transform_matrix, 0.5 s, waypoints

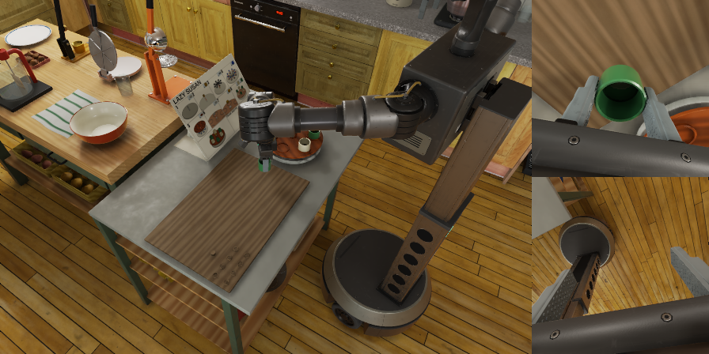R 323 -417 500, 0 0 -100, 0 -100 0, 110. L 482 347 105, 0 0 -100, 78 -63 0, 49. Base. Camera -201 1068 1138, 46 -49 -75, -73 -68 0
right matrix: 1.000 0.000 -0.001 0.323 0.000 -1.000 0.000 -0.417 -0.001 0.000 -1.000 0.500; gripper: 0.110
left matrix: 0.631 0.776 -0.002 0.482 0.776 -0.631 0.000 0.347 -0.002 -0.002 -1.000 0.105; gripper: 0.049
base: 0.000 0.000 0.000

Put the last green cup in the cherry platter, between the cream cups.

right matrix: 1.000 0.000 0.000 0.323 0.000 -1.000 0.001 -0.417 0.000 -0.001 -1.000 0.500
left matrix: 0.691 0.723 -0.002 0.517 0.723 -0.691 0.000 0.220 -0.001 -0.002 -1.000 0.112; gripper: 0.046
